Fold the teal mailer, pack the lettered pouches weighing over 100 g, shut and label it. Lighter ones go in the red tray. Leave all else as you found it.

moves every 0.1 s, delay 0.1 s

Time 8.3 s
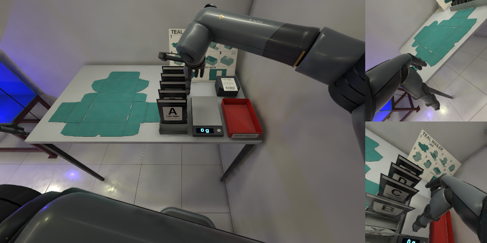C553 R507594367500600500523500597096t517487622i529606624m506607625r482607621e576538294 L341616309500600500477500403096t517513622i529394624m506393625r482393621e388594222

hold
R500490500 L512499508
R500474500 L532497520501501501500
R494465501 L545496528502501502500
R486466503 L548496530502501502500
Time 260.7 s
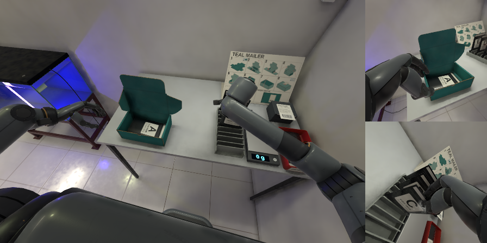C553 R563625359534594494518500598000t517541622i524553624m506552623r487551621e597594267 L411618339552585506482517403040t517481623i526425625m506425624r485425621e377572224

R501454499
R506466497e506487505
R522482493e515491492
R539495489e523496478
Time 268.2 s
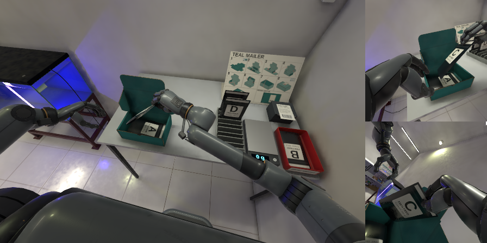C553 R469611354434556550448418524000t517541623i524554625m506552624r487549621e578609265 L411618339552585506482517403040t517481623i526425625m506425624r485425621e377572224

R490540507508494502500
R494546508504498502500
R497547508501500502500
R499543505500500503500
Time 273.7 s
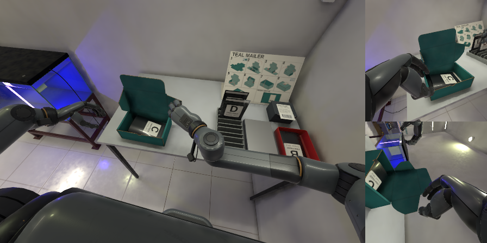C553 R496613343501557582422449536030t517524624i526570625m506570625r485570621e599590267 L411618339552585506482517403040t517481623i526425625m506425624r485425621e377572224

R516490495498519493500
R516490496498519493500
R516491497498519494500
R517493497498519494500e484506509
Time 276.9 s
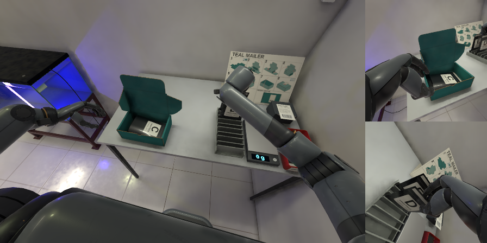C553 R565625374534594494518500598017t517531623i525563625m506565624r486563621e588593275 L411618339552585506482517403040t517481623i526425625m506425624r485425621e377572224

Rt501513496i499493498m500496499r500496500
Rt500502500i500497500m500496500r500495500
Ri500499501m500497501r500495500
Rt499496502i500499501m500497501r500495500
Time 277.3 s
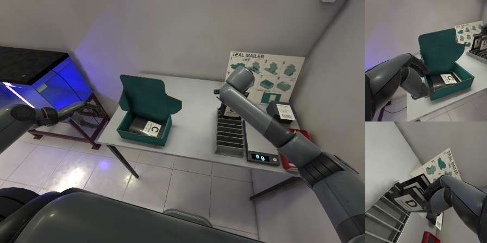C553 R565625374534594494518500598003t518540621i524557623m506561624r486560621e588593275 L411618339552585506482517403040t517481623i526425625m506425624r485425621e377572224

Rt499500501i500497500m500496500r500495500
Rt500502501i500496500m500495500r500495500
Rt500503500i500496500m500495500
Rt500504500i500496500m500495500
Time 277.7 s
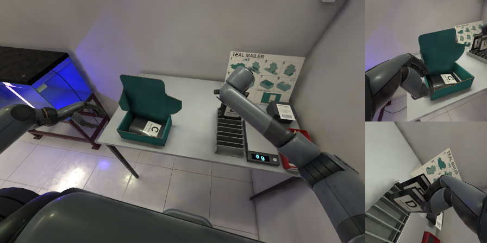C553 R565625374534594494518500598003t517537623i524556624m506556624r487554621e588593275 L411618339552585506482517403040t517481623i526425625m506425624r485425621e377572224

Rt501507498i500497499m500499499r500498499
Rt503521491i499490495m500496497r500496498
Rt505533483i499482491m500492495r500495498
Rt505534480i498480489m500490494r500495498
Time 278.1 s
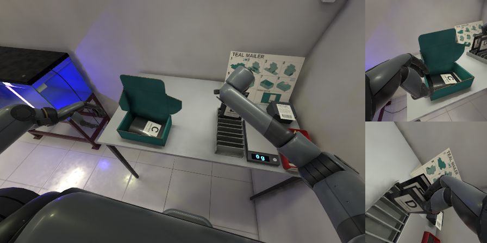C553 R565625374534594494518500598000t517540623i524554624m506553624r487552621e588593275 L411618339552585506482517403040t517481623i526425625m506425624r485425621e377572224

Rt505533481i498479489m500490495
Rr500495498
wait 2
R500478500
R500458500
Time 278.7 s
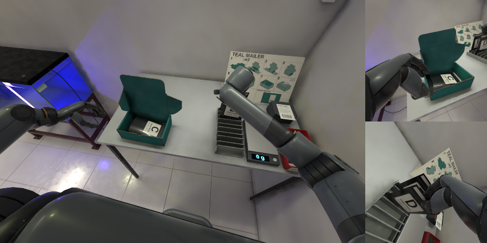C553 R565625374534594494517500598000t517541622i524553624m506553624r487551621e588593275 L411618339552585506482517403040t517481623i526425625m506425624r485425621e377572224

R500455499
R502466496
R512480487
R523493477
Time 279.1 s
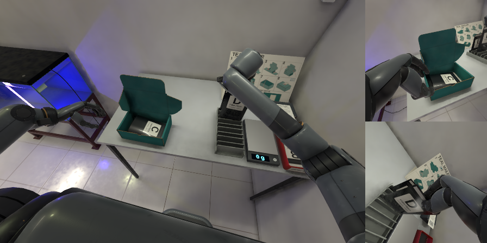C553 R566610373534594494517500598000t517541622i524553624m506552624r487551621e589589277 L411618339552585506482517403040t517481623i526425625m506425624r485425621e377572224

R532501469e528507471
R536502466e530506466
R538502466e528505464
R539503469e525503463
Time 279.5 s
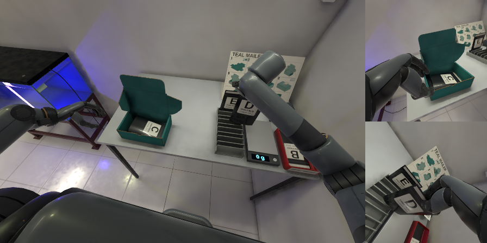C553 R578607361534594494517500598000t517541622i524554624m506552624r487551621e600591266 L411618339552585506482517403040t517481623i526425625m506425624r485425621e377572224

R541506476e522501465
R541510483500501501500e517500469
R536519489
R527525494
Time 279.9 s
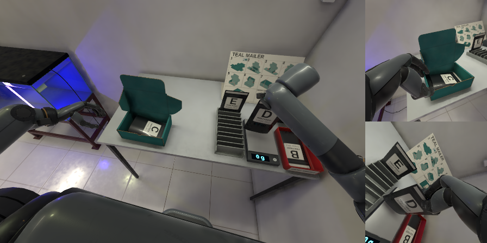C553 R595610350533594494518500598000t517541622i524554624m506552624r487551621e609592251 L411618339552585506482517403040t517481623i526425625m506425624r485425621e377572224

R515521497
R505512499t504525488i499483492m500493497
Rt501509497i500494498m500498499r500499499
R499501500t500499500i500501500m500501500r500501500
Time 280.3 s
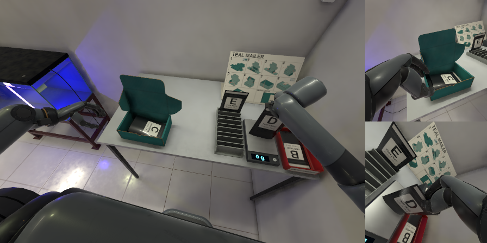C553 R603618348533594494518500598000t517541622i524554624m506552624r487551621e611594245 L411618339552585506482517403040t517481623i526425625m506425624r485425621e377572224

Rt500499500i500501500r500502500
Rt500499500i500502500m500502500r500502500
Rt500499500i500502500m500502500r500503500
Rt500495500i501506500m500507500r499507500
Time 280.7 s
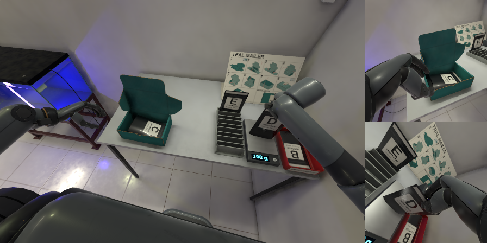C553 R603618349533594494518500598000t517539623i524556625m506554624r487552621e611594245 L411618339552585506482517403040t517481623i526425625m506425624r485425621e377572224

Rt500492500i501507500m500507500r499509500
Ri500505500m500506500r499508500
hold
Rt500499501m500502501
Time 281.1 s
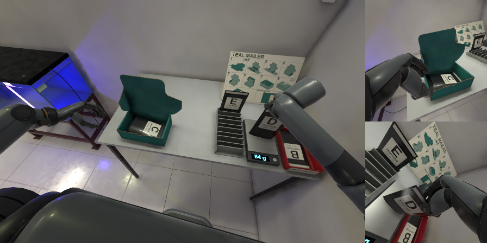C553 R603618349533594494518500598014t517532623i525563624m506561624r486561620e611594245 L411618339552585506482517403040t517481623i526425625m506425624r485425621e377572224

hold
hold
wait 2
Rt500506500i500496500m500494500r500496500
hold
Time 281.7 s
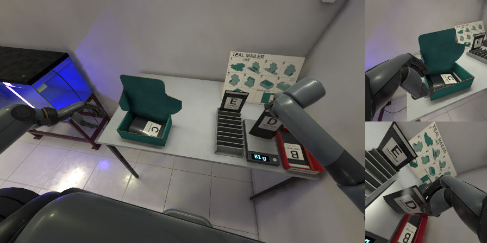C553 R603618349533594494518500598016t517531624i525563624m506563625r486563621e611594245 L411618339552585506482517403040t517481623i526425625m506425624r485425621e377572224

Rt500506500i500495500m500494500r500496500
Rt500506500i500495500m500494500r500496500
Rt500505500i500495500m500494500r500496500
Rt500505500i500495500r500496500
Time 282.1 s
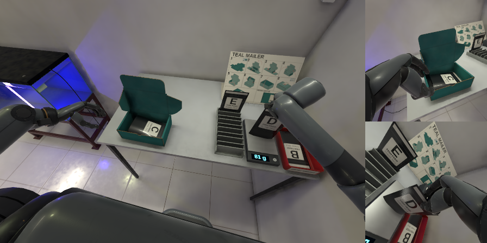C553 R603618349533594494518500598003t517538624i524557625m506556625r486558621e611594245 L411618339552585506482517403040t517481623i526425625m506425624r485425621e377572224

R501493499501500499500t500502499i500499500m500499499r501494500
R504481497505500499500t502517493i499492496m500496497r501493500
R514478489510499499500t504530485i499485493m500491495
R530486477514499498500t506538478i498479489m500488493r500494498
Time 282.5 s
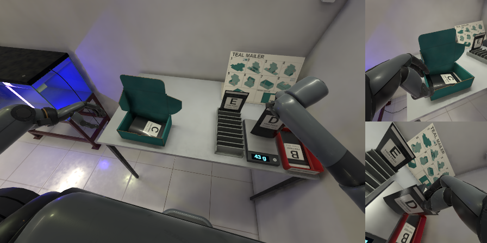C553 R603615348534594497518496598000t517540624i524555625m506554625r487552621e611593243 L411618339552585506482517403040t517481623i526425625m506425624r485425621e377572224

R542495468516499498500t506536479r501493497
R546498465517498498500i498478489
R541500466517498498500t506535480
R533501468518499497500
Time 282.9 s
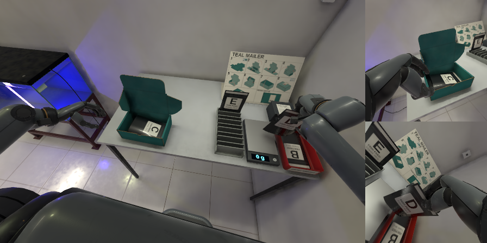C553 R618611337536591519515474595000t517543623i524555624m506553624r487550621e615592219 L411618339552585506482517403040t517481623i526425625m506425624r485425621e377572225

R524503470519500497500
R518505471520501497500
R515508472520502496500
R513511473519502496500
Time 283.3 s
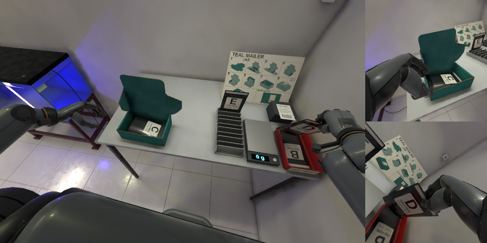C553 R630611325540581544513448585000t517542623i524555624m506553624r487550621e605598195 L411618339552585506482517403040t517481623i526425625m506425624r485425621e377572224

R511513474519501497500
R509515476520501497500
R507517479520502497500
R504519483519502497500
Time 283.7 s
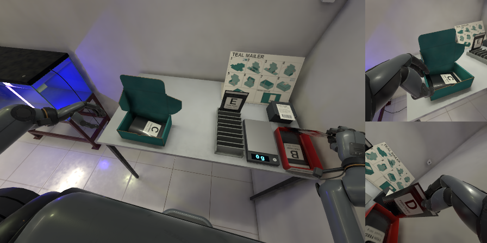C553 R635614314545563564510426566000t517542623i524555624m506553624r487550621e579614187 L411618339552585506482517403040t517481623i526425625m506425624r485425621e377572225

R503521488519501497500
R502522492520501497500
R501529497517501498500
R500539502510501499500
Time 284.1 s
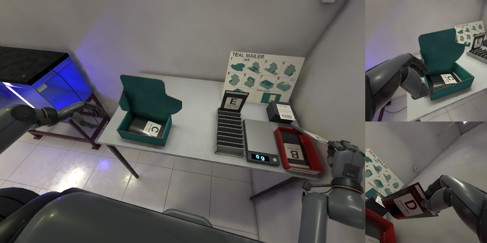C553 R638622307549541577507410543000t517542623i524555624m506553624r487550621e554624198 L411618339552585506482517403040t517481623i526425625m506425624r485425621e377572224

R500545506505500499500
R500547507e508504515
R500543506503500500500m500489495r501493497e511503513
R501536503504500500500
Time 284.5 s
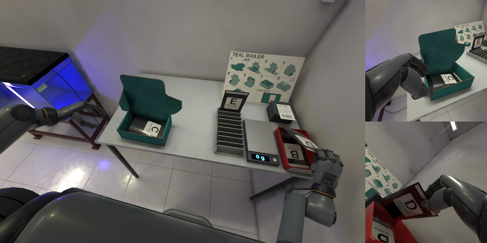C553 R638640309550532581506406533000t517542623i524555624m506553624r487550621e551626207 L411618339552585506482517403040t517481623i526425625m506425624r485425621e377572224

R500527502504500499500
R500520501504500499500
R500513501503500500500
hold
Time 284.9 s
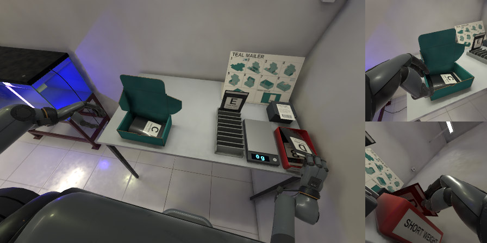C553 R638652310550525583504404527000t517542623i524555625m506552624r487549621e555627213 L411618339552585506482517403040t517481623i526425625m506425624r485425621e377572224

hold
R500500500500500500500
hold
hold
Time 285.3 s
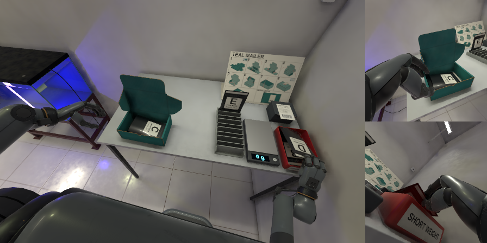C553 R638654310550524583505403525000t517542623i524555624m506552624r487549621e556627215 L411618339552585506482517403040t517481623i526425625m506425624r485425621e377572224

R500498501496500501500t503519492i499488495m500495497r500497499
R500496502491500502500t501500500i500499500m500499500r500499500
R499495501489500502500t500499500i500501500m500501500r500501500
R499497500489500502500t500501500
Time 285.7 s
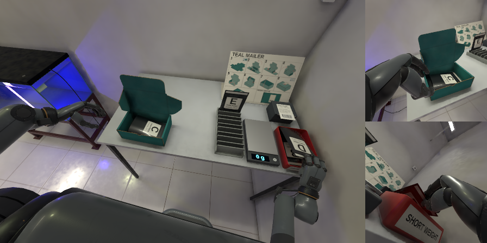C553 R638653310550530581506405531000t517541624i524555625m506552625r487549621e555627212 L411618339552585506482517403040t517481623i526425625m506425624r485425621e377572224

R500498501486500502500t500501499i500501500m500501500r500501500
R501498501483500503500t500502499
R500499500482500503500t499495499i501506500m500507500r499507500
R500500499481500503500t499497500i500504500m500505500
